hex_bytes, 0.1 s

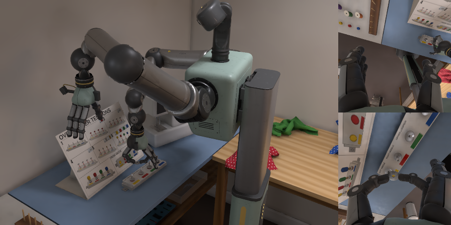R -122 952 1468, 0 100 0, 100 0 -3, 18, tips 0 -21 129, 23 83 143, 0 15 130, -23 83 142. L -268 620 1195, 0 100 0, 40 0 92, 126, tips 0 76 145, 23 -74 147, 0 -74 147, -23 -74 147. Base. Camera 1047, 1 43 90, 100 -2 0

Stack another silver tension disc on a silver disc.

78A7B4854800800800F91800800800800800800800800800800800800800800800800800800000800800800800800800800800800800800800800800800
